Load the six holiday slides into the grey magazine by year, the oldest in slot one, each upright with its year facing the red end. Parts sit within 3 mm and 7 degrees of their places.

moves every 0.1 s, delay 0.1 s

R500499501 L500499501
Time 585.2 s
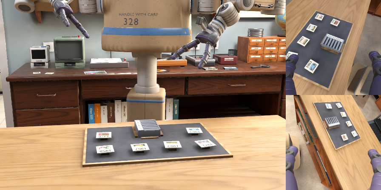C514 R435519574555568451465465413126t500426646i500574647e363488648 L539544534434568468448490585126t500575646i500426647e632493586

R501496501 L500496501
R501489501e500494496 L501489501e499491499
R500480502e500489495 L501480501e499484500
R500476502e500487493 L500476501e499480499
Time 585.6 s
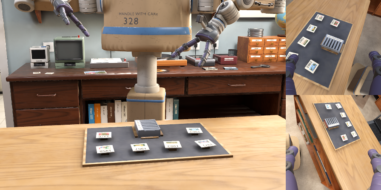C514 R435516574555568451465465413126t500426646i500574647e363488647 L539541534434568468448490585126t500575646i500426647e632492586

R501481502e500488494 L500481502e499483499
R501484501e500488495 L501484501e499484499
R500484501e500488496 L501484501e499484499
R500483501e500487496 L500483501e499484499
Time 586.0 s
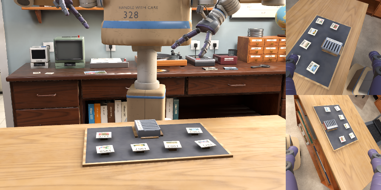C514 R435508574555568451465465413126t500426646i500574647e363482646 L539533534434568468448490585126t500575646i500426647e632484586

R500485501e500486498 L500485501e499484499
R501490501e501488499 L500490501e499488500
Re500496498
hold
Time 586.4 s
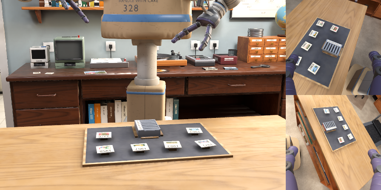C514 R435504574555568451465465413126t500426646i500574647e363476646 L539529534434568468448490585126t500575646i500426647e632478586

hold
hold
hold
R500499502 B500501504
L501498501 B501502511
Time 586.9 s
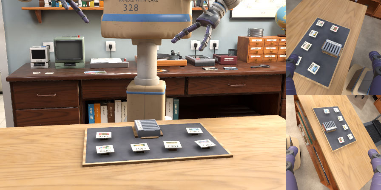C514 R435504574555568451465465413126t500426646i500574647e363476646 L539529534434568468448490585126t500575646i500426647e632478586

B503503521
B504505531
B504507541
B505509550
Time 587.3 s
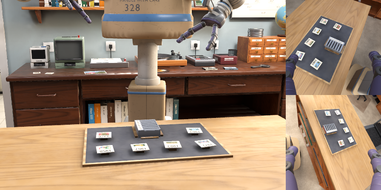C514 R440504569557568454470465411126t500426646i500574647e364476637 L546529535436568464444490582126t500575646i500426647e636478592

B506511558
B507512565
B508512570
B508513575
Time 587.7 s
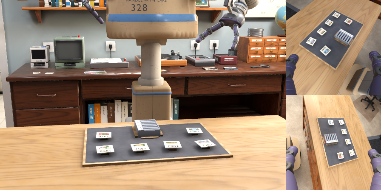C514 R458504557564568464485465407126t500426646i500574647e372476611 L568529541443568454431490572126t500575646i500426647e647478612

B508514579
B508515581
B509515584
B509515582
